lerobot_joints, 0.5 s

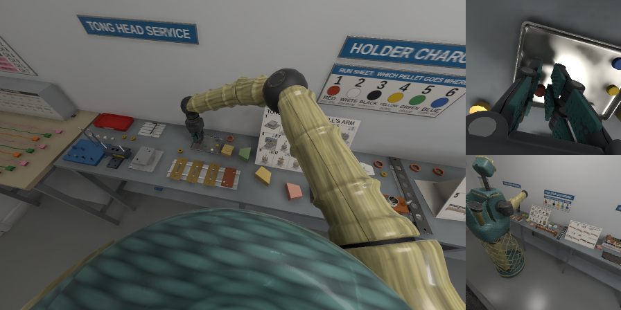R joints 95 -19 52 62 -65 -59 75, 711 361 889, 0 -1 -100, -4 -100 1, 15. Torso joints 795. Base. Camera 122 18 1633, 57 14 -81, 23 -97 0
{"j1.pos": 94.6, "j2.pos": -19.1, "j3.pos": 52.2, "j4.pos": 62.0, "j5.pos": -65.0, "j6.pos": -59.2, "j7.pos": 74.9, "grip.pos": 14, "t1.pos": 794.8, "forward.pos": 0.0, "left.pos": 0.0, "turn_left.pos": 0.0}

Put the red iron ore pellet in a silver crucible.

{"j1.pos": 101.4, "j2.pos": -12.2, "j3.pos": 53.6, "j4.pos": 74.6, "j5.pos": -65.4, "j6.pos": -58.0, "j7.pos": 78.2, "grip.pos": 11, "t1.pos": 797.2, "forward.pos": -0.1, "left.pos": 0.0, "turn_left.pos": 0.0}
